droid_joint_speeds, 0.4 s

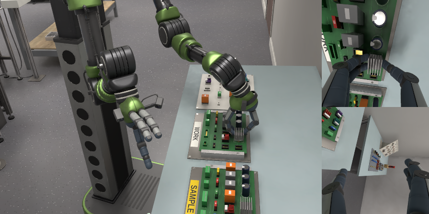R joints 44 6 129 1 -109 -1, 460 -582 257, 67 -62 -41, 30 -28 91, 126, tips 0 -75 146, 12 74 147, -12 74 147. L joints -41 36 59 -28 -71 -121, 587 -171 47, -5 -8 -100, 97 22 -7, 24, tips 0 20 145, 12 -21 146, -12 -21 146. Torso joints 693. Base. Camera 775 -1138 787, -37 75 -54, 91 40 -8

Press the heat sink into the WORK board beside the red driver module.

[0.00, 0.00, 0.00, 0.00, 0.00, 0.00, 0.00, 0.000, 0.000, 0.000, 0.000, 0.000, 0.000, 0.000, 0.000, 0.000, 0.00, -0.01, -0.08, -0.01, 0.07, 0.04, 0.93, 0.000, 0.000, 0.000, 0.000, 0.000, 0.000, 0.000, 0.000, 0.000, 0.000, 0.000, 0.000, 0.000]
